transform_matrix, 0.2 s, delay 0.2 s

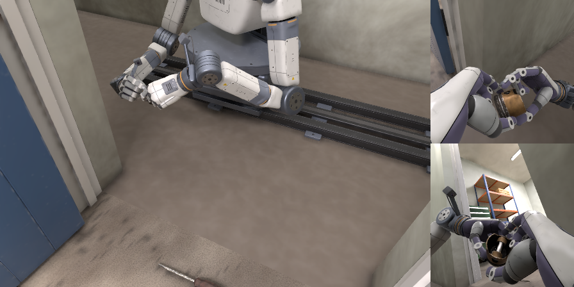R 451 114 233, -39 92 -7, 59 31 75, 43, tips 15 7 124, 15 86 125, 6 44 74, -10 40 66, -21 39 60. L 450 135 232, 0 -71 -71, -100 0 0, 27, tips 17 -18 124, 15 -74 125, 6 -45 62, -10 -43 56, -22 -42 50. Base. Camera 744 891 746, -42 -61 -67, -82 57 1
right matrix: -0.709 0.590 -0.385 0.451 -0.244 0.307 0.920 0.114 0.661 0.746 -0.074 0.233; gripper: 0.043; thumb: 0.015 0.007 0.124; index: 0.015 0.086 0.125; middle: 0.006 0.044 0.074; ring: -0.010 0.040 0.066; little: -0.021 0.039 0.060
left matrix: -0.004 -1.000 -0.002 0.450 -0.709 0.004 -0.705 0.135 0.705 -0.002 -0.709 0.232; gripper: 0.027; thumb: 0.017 -0.018 0.124; index: 0.015 -0.074 0.125; middle: 0.006 -0.045 0.062; ring: -0.010 -0.043 0.056; little: -0.022 -0.042 0.050
base: 0.000 0.000 0.000

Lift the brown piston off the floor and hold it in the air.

right matrix: -0.710 0.591 -0.384 0.450 -0.243 0.307 0.920 0.114 0.661 0.746 -0.074 0.234; gripper: 0.033; thumb: 0.015 0.014 0.124; index: 0.015 0.079 0.125; middle: 0.006 0.044 0.075; ring: -0.010 0.040 0.067
left matrix: -0.004 -1.000 -0.002 0.450 -0.708 0.004 -0.706 0.135 0.706 -0.002 -0.708 0.232; gripper: 0.012; thumb: 0.021 -0.060 0.108; index: 0.022 -0.031 0.106; little: -0.021 -0.041 0.051
